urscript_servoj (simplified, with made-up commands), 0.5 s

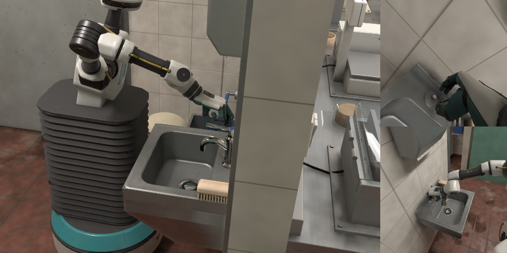R joints 1 138 105 -78 19 -151, 567 -323 225, 25 -12 -96, 97 10 24, 31, tips 15 24 124, 24 69 125, 6 70 125, -10 40 66, -21 39 60. Torso joints 164. Camera 711 -1674 1059, -15 84 -53, 98 20 3
servoj([0.0104, 2.4080, 1.8262, -1.3694, 0.3298, -2.6282])
rq_move(173)
set_thumb([0.015, 0.024, 0.124])
set_index([0.024, 0.069, 0.125])
set_middle([0.006, 0.070, 0.125])
set_ring([-0.010, 0.040, 0.066])
set_little([-0.021, 0.039, 0.060])
set_torso([0.164])

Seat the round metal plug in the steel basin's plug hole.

servoj([-0.1665, 2.4869, 1.7371, -1.2483, 0.2538, -2.8239])
rq_move(171)
set_thumb([0.015, 0.023, 0.124])
